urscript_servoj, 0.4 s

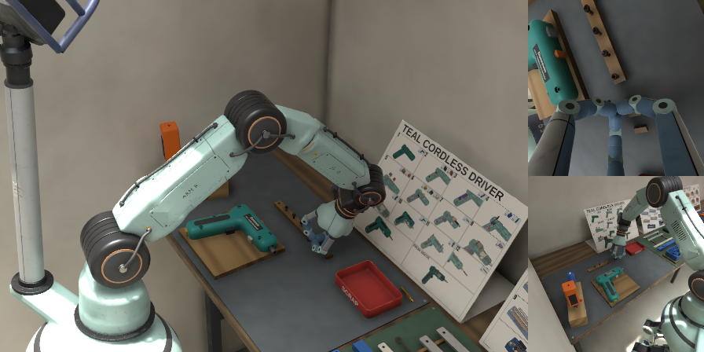R joints 28 42 87 29 67 32, 453 -149 26, -9 49 -87, 18 -85 -50, 1, tips 0 -7 132, 9 4 133, -9 4 133. Torso joints 256. Base. Camera -714 -932 1263, 63 50 -59, 63 -78 0
servoj([0.4957, 0.7302, 1.5162, 0.5098, 1.1686, 0.5625])
rq_move(253)
set_thumb([0.000, -0.007, 0.132])
set_index([0.009, 0.004, 0.133])
set_middle([-0.009, 0.004, 0.133])
set_torso([0.256])
set_base([0.000, 0.000, 0.0000])

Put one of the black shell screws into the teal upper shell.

servoj([0.5138, 0.6916, 1.5950, 0.5431, 1.0994, 0.6199])
rq_move(255)
set_thumb([0.000, -0.006, 0.131])
set_index([0.004, 0.002, 0.130])
set_middle([-0.004, 0.002, 0.130])
set_base([0.000, 0.000, 0.0006])
